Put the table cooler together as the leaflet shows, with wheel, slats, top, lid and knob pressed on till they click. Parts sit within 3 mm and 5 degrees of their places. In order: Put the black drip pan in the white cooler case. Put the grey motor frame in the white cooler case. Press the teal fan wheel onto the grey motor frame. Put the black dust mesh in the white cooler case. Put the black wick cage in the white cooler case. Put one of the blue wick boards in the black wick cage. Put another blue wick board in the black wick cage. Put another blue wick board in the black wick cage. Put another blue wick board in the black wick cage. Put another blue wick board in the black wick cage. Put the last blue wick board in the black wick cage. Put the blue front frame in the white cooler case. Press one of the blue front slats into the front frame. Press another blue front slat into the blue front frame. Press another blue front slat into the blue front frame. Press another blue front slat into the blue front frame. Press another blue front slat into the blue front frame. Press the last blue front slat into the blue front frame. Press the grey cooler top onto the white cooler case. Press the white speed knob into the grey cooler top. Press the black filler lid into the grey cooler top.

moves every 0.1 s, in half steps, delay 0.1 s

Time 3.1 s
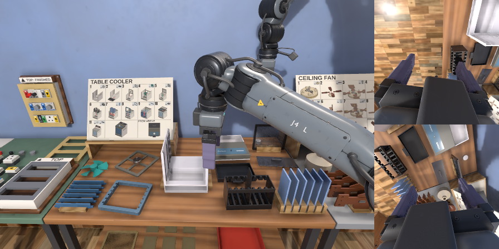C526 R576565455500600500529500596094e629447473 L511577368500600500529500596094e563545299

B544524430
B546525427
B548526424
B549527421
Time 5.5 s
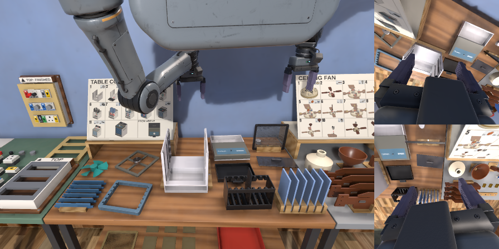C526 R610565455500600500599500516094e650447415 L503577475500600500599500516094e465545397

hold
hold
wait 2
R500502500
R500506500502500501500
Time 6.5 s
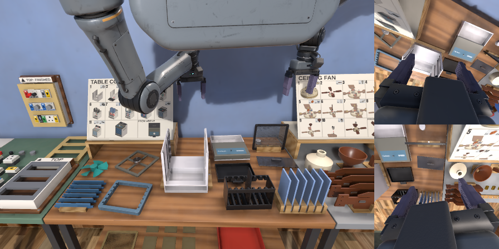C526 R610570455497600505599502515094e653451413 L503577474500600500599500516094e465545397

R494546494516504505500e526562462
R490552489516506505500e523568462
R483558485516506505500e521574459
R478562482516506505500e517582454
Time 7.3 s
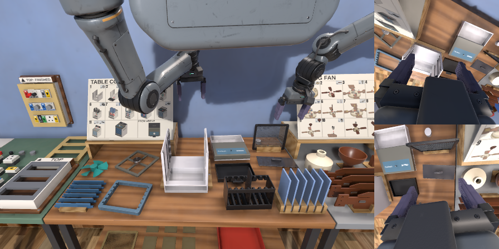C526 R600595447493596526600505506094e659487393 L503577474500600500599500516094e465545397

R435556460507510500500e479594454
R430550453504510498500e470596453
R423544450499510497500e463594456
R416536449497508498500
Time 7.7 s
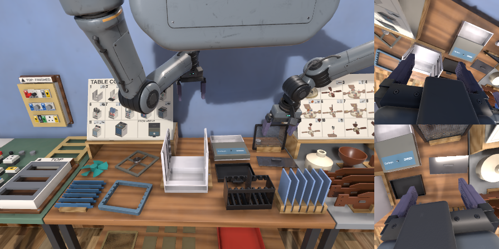C526 R585607437497596529600504498094e652508383 L503577474500600500599500516094e465545397

R415528451495506497500
R416520449493504496500
R420512451492504498500e450564474
R424506456491502499500e452556475
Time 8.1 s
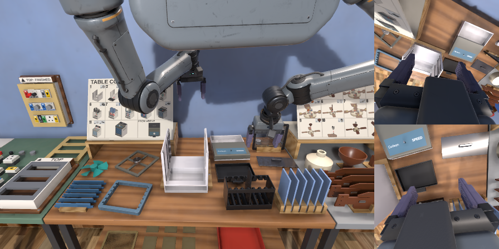C526 R568611427500597525600501495094e644521377 L503577474500600500599500516094e465545397

R431502460491500499500e453548481
R439498465494500499500e460540485
R452498471494500499500e468530487
R465496476494500501500e475520492
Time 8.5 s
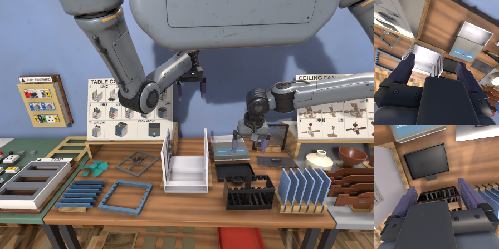C526 R554612418501598520600500494094e634532373 L503577474500600500599500516094e465545397

R477496488497500501500
hold
R498500499
hold
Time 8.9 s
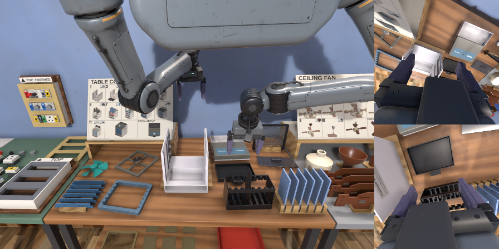C526 R550611416501598518600500494094e630535373 L503577474500600500599500516094e465545397

hold
hold
R497516498500498500466 L487518499
R496538495500496500500 L472538497
R495562492500494500500 L451556489
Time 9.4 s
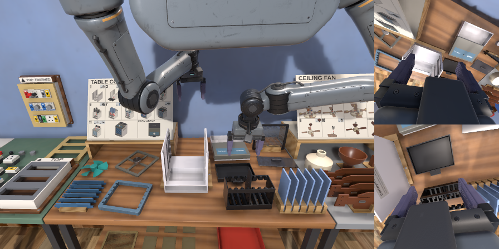C526 R549614415501598518600500495094e631535377 L501580474500600500599500516094e464546395

R495580490500492500500 L435564479
R494584491500492500500 L421556464
R494574494 L417540452
R497554498499498502500 L415530443
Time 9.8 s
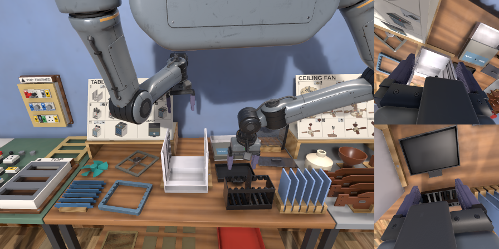C526 R548630414500598518600499500066e627538384 L486592468500600500599500516094e457551382

R499534502499498502500 L414522441
L416518442
R500504500 L415516439e484508422
R500500500 L418518435
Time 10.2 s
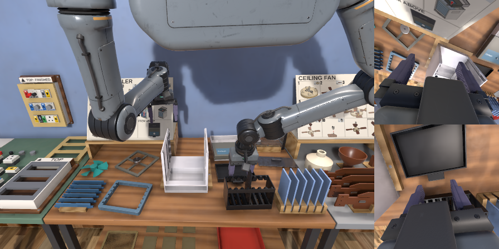C526 R548637414500598517600500501060e625539384 L468597455500600500599500516094e451554365

L421522433
L424526432
L429532428
L437540426
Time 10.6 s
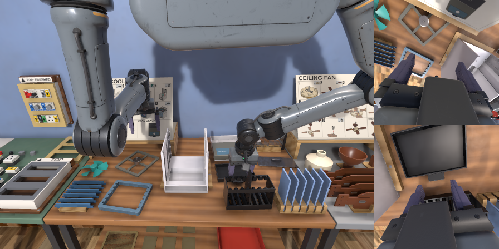C526 R548637414500598517600500501060e625539384 L450602440500600500599500516094e452554348

L445546424
L452546426
L457544432
L469534451
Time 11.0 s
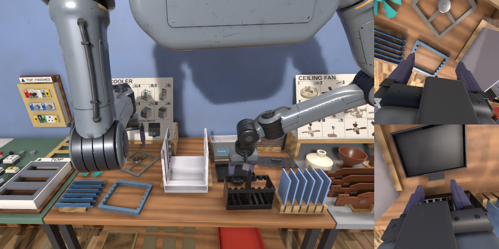C526 R548637414500598517600500501060e625539384 L439612424500600500599500516094e460551335

L481522470
L491510485
hold
hold
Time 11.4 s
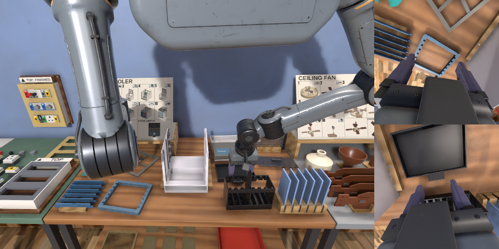C526 R548637414500598517600500501060e625539384 L435616418500600500599500516094e463550333

hold
R500536504
R501568510
R499560509
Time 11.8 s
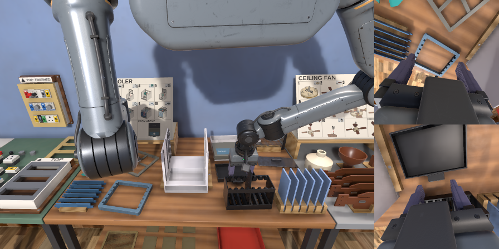C526 R548642415500598517600500501060e622541385 L435616418500600500599500516094e463550332

R500534504
R502516501
hold
hold
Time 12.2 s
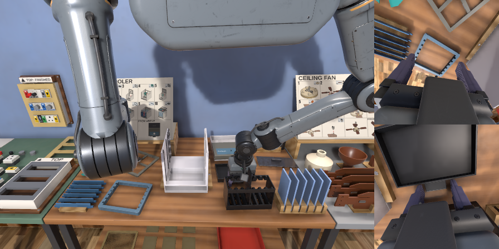C526 R548649416500598517600500501060e619543385 L435616418500600500599500516094e463550333

R500500500500500500470
hold
hold
hold
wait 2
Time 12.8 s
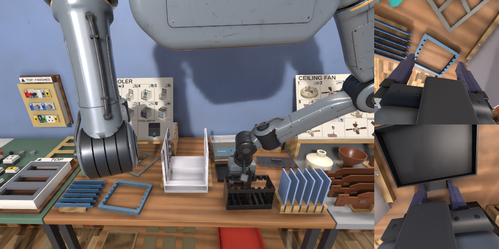C526 R548649416500598517600500501044e619543385 L435616418500600500599500516094e463550333

hold
hold
R500496500 L500498500500500500472
R500480500 L502490492
R501458498 L506476483500502500500
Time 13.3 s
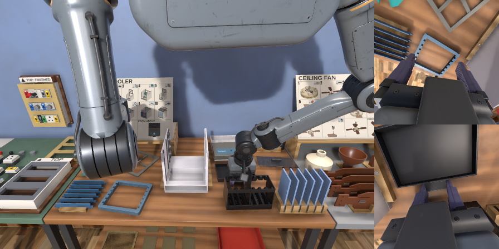C526 R548647416500598517600500501043e620542385 L435615417500600500599500516094e463550332

R499430490 L510456469
R498404485e539474498 L513440459500504500500
R497396475 L514438457
R495396469 L514446462500504500500
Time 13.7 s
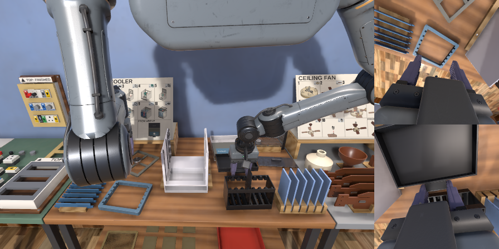C526 R548631413499598517600500501043e626538384 L437605410500600500599500514066e463547325

R491400461501502498500 L510462473
R484404453 L505476484
R475414445 L501488494498500499500
R470424435e481494592
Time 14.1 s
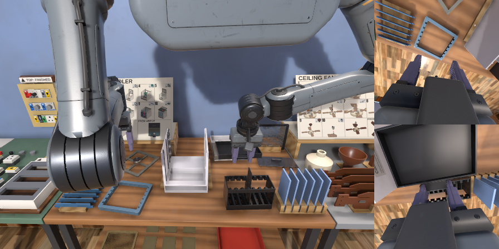C526 R544607402500598518600500501043e632532395 L439597405500600500599500513066e462543318

R464440421498500499500e459510575
R456456412e434532554
R446474408498502499500e416548533
R437492415e403554509
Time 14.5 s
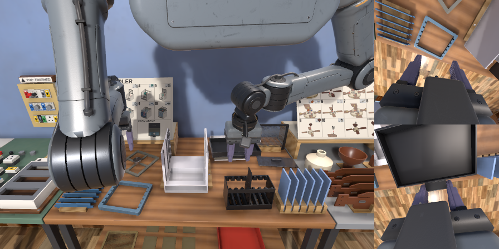C526 R535597384500598517600500500043e619537409 L439597405500600500599500513066e462544318

R432514419500500500500e400554491 L500500500
R428532426
R426546436
R429558447
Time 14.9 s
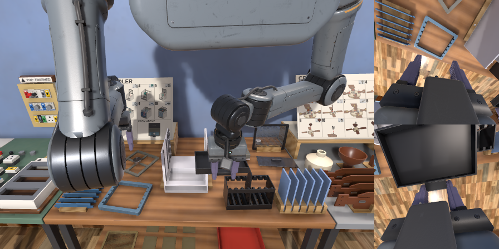C526 R520603368501598518600500500043e597548404 L439597405500600500599500513066e462544318

R432572461
R436580475
R441586490
R446592500
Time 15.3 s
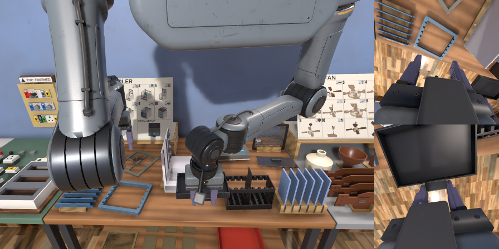C526 R505620361501598518600499500043e582553397 L439597405500600500599500513066e462544318

R452596513
R455594524
R462584543
R470568552
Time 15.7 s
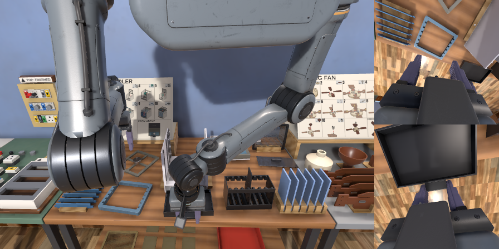C526 R495641366501598517600499500043e572554392 L439597405500600500599500513066e462544318

R485540547
R496514533
R501502517
hold
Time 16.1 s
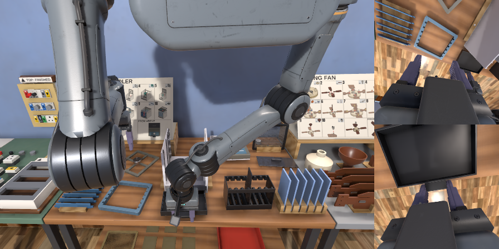C526 R493646374500599517600500500043e570553393 L439597405500600500599500513066e462544318

hold
hold
R502498501504502500500
R503498502509502501500
hold
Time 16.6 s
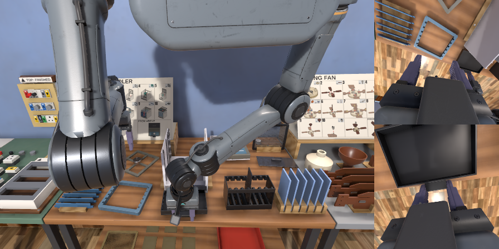C526 R494646374500598519600500499043e570553394 L439597405500600500599500513066e462544318

hold
hold
hold
R501498506
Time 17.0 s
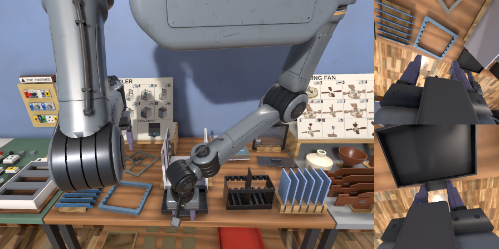C526 R494646374500598521600500499043e569553394 L439597405500600500599500513066e462544318

R502498513
R505500515
R507500511
R504500512
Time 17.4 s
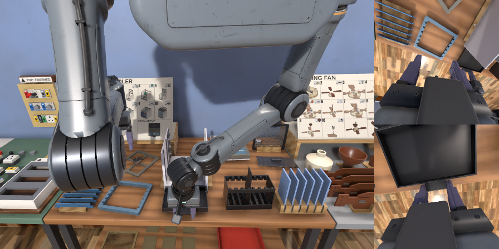C526 R495645376500598521600500499043e571553395 L439597405500600500599500513066e462544318

R499500521
R494500536500504500500e498498511
R491498553500508500500e499498513
R494498567e505498515
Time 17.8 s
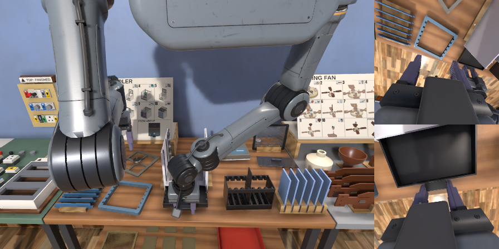C526 R494645384501598521600500496043e571553397 L439597405500600500599500513066e462544318

R501500571e510496518
R502500569e509496520
R504500563
R502500543
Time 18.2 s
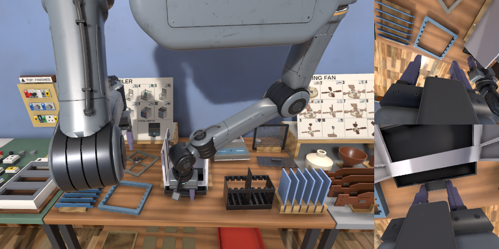C526 R494646399501598521600500495043e574552401 L439597405500600500599500513066e462544318

R503502523
R502502508
hold
hold
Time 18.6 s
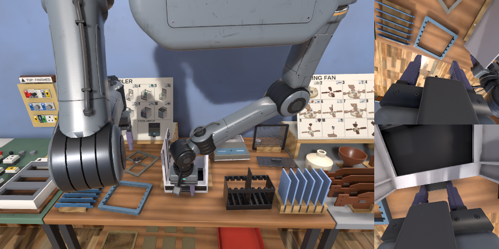C526 R495646402501598521600500495043e574552402 L439597405500600500599500513066e462544318

hold
R500500474
R497500447
R495500431
R496500434
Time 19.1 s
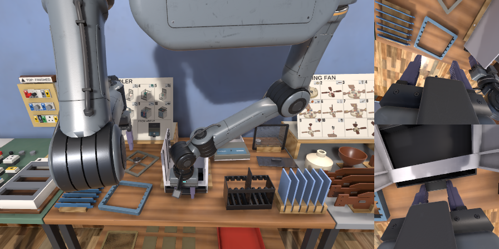C526 R494646395501598521600500495043e573552399 L439597405500600500599500513066e462544318

R496500437
R496500437
R496500437
R496500441
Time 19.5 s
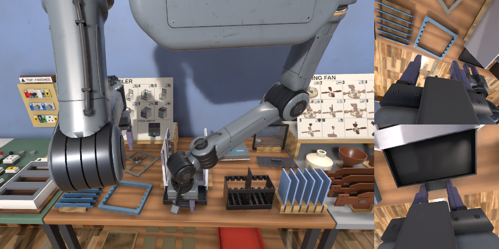C526 R494646381501598521600500495043e570553395 L439597405500600500599500513066e462544318

R499500464
R498498487
hold
hold
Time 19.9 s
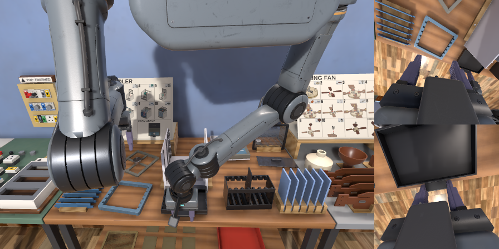C526 R493646374501598521600500495043e569553393 L439597405500600500599500513066e462544318

R503498499498496499500
R506498499497492501500
R504498498497494501500
R503500499
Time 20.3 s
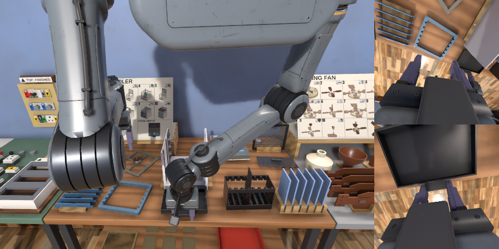C526 R494645374500598520600500499043e570553393 L439597405500600500599500513066e462544318

hold
R500500500
hold
R500500507e497498512
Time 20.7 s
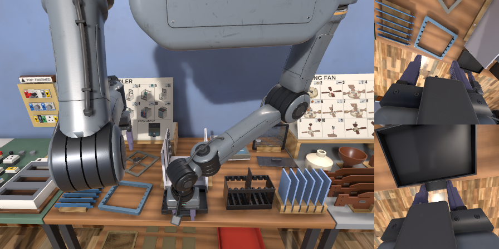C526 R494645374500598519600500499043e571553393 L439597405500600500599500513066e462544318

R502500515502500501500e501498514
R504500517
R506500509
R505500515
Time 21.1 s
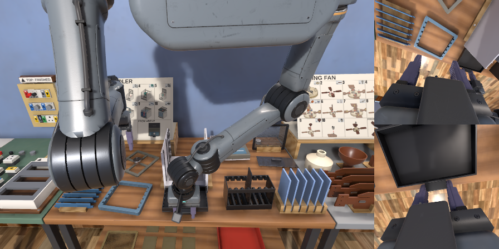C526 R495645376499598519600501499043e571553395 L439597405500600500599500513066e462544318

R501500522501502498500
R502502520
R505502519
R506502518
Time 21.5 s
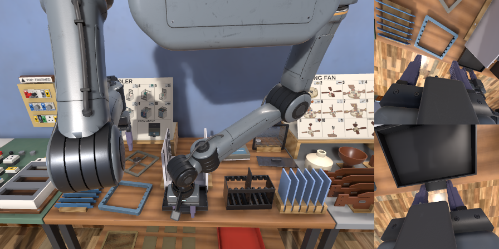C526 R494645377500598518600501497043e572553395 L439597405500600500599500513066e462544318

hold
R505502515
R502502497503498499500
R498500480500500500500
R495498478
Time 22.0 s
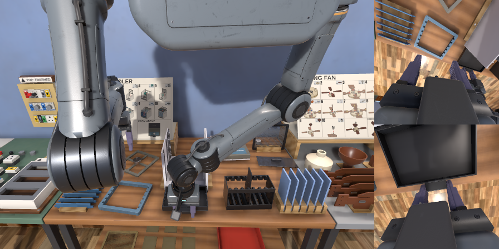C526 R495645376500598519600500498043e571553394 L439597405500600500599500513066e462544318

hold
hold
R502500501
hold
